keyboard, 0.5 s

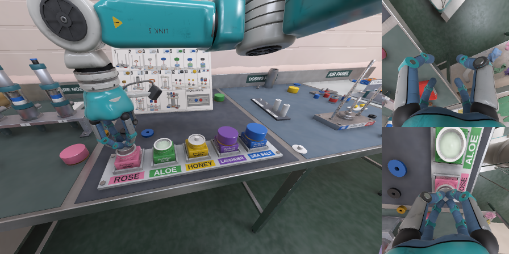R -155 195 225, 0 100 0, -47 0 -88, 7, tips 0 -10 123, 10 0 123, 0 10 123, -10 0 123. L -379 136 -1, -1 100 1, 47 1 -88, 59, tips 0 36 123, 36 0 123, 0 -36 123, -36 0 123. Base. Head -29 34. Camera 273, 0 57 82, 100 0 0

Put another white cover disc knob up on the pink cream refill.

R> f13 x7
